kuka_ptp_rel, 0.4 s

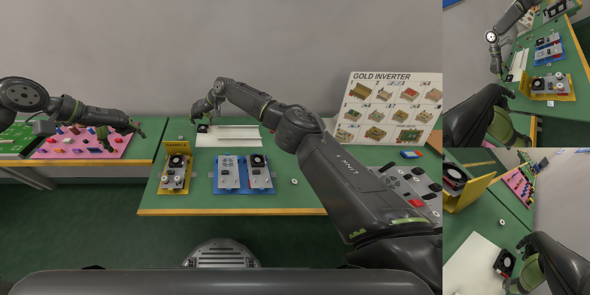R joints 83 -3 -84 36 103 -55 -56, 631 89 43, 20 -2 -98, 11 99 0, 46, tips 15 5 124, 15 88 125, 6 44 74, -10 40 66, -22 39 59. L joints 81 80 -71 112 108 -66 -25, 419 304 146, 0 0 -100, -58 82 0, 59, tips 15 4 124, 15 -97 125, 7 -44 74, -10 -40 66, -21 -39 59. Torso joints 340. Base. Head 0 50. Camera 100 3 500, 64 0 -77, 0 -100 0

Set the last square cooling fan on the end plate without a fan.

R: PTP_REL {A1 -2.68, A2 -1.43, A3 0.62, A4 -3.11, A5 -0.57, A6 1.39, A7 -2.87}
R: GRIP(45.6)
L: GRIP(59.4)
